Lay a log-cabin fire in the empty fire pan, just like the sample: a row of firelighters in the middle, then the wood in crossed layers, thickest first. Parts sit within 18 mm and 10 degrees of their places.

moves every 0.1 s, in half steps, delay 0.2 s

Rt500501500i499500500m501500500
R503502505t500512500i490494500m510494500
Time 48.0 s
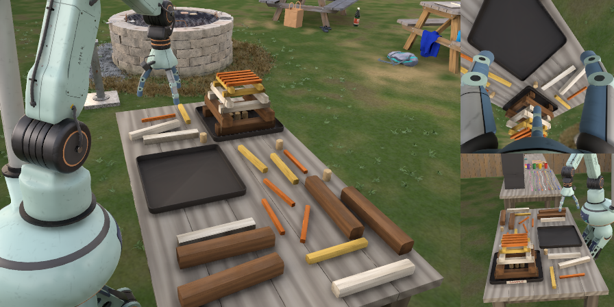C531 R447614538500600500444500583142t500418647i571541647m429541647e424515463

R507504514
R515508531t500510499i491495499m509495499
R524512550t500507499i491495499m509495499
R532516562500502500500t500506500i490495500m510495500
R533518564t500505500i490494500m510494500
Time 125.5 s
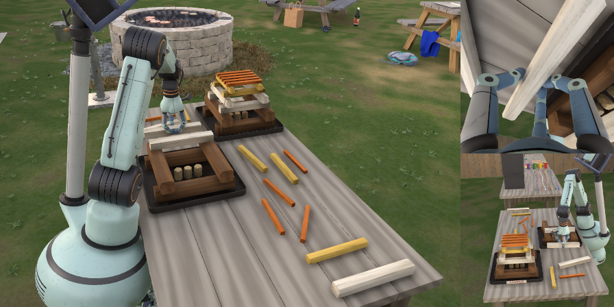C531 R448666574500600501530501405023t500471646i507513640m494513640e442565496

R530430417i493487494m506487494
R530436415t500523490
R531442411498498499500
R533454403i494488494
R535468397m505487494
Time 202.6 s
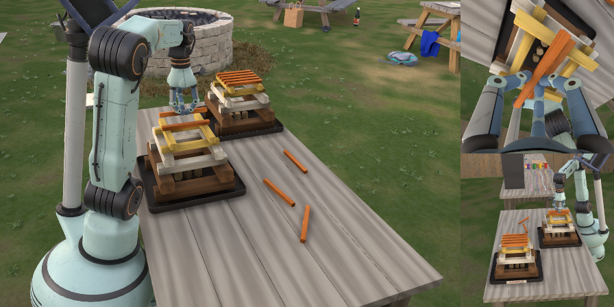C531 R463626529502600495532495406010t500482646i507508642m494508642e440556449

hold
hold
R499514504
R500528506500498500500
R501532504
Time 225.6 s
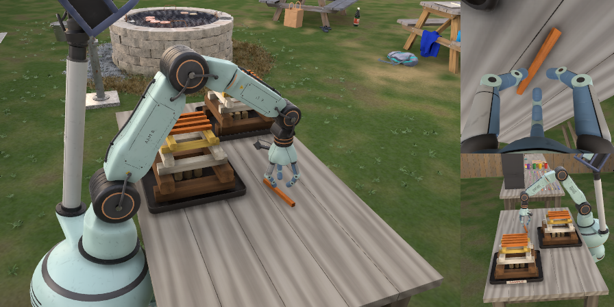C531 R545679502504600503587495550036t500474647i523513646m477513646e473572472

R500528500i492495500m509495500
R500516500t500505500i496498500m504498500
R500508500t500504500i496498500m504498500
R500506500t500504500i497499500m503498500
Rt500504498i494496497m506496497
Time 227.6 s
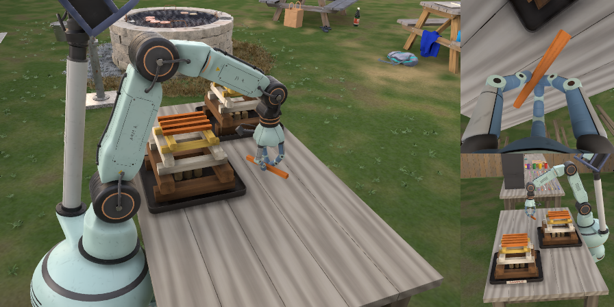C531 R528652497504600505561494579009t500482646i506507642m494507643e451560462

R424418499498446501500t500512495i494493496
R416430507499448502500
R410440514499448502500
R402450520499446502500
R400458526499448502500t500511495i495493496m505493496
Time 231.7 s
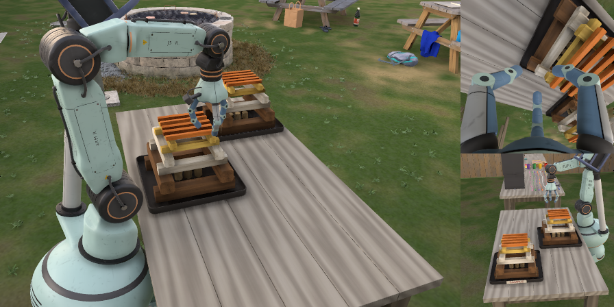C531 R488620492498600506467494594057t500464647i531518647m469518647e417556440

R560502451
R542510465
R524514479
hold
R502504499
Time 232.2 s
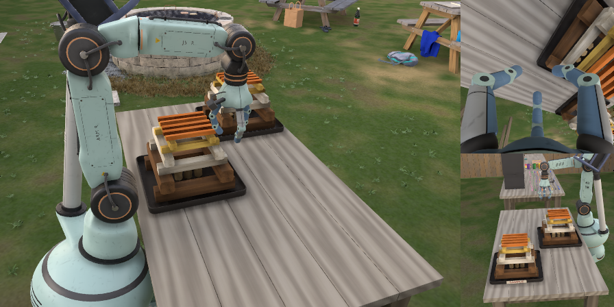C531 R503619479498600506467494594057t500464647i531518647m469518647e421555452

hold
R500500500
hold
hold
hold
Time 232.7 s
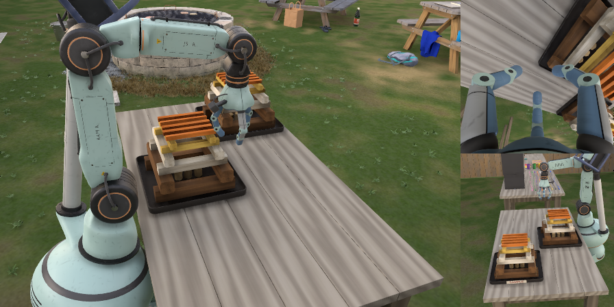C531 R504620479498600505467495594057t500464647i531518647m469518647e421555453

hold
hold
hold
hold
hold
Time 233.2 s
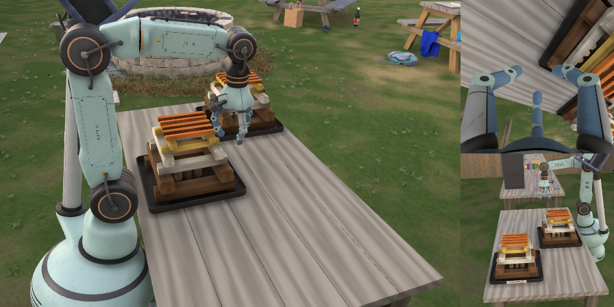C531 R504620479498600505467495594057t500464647i531518647m469518647e421555453

done
